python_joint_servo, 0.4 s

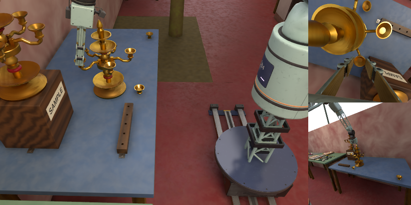R joints 0 49 94 8 23 -19, 956 22 240, 25 5 -97, -22 98 0, 49. Torso joints 217. Base. Camera 595 912 784, 3 -74 -67, -100 -4 0
arm.servo_j([-0.006, 0.860, 1.632, 0.131, 0.400, -0.327])
arm.gripper.move(0.049)
torso.move(0.217)
base.move(0.000, 0.000, 0.000)

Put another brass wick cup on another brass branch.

arm.servo_j([-0.006, 0.860, 1.632, 0.130, 0.400, -0.325])
arm.gripper.move(0.068)
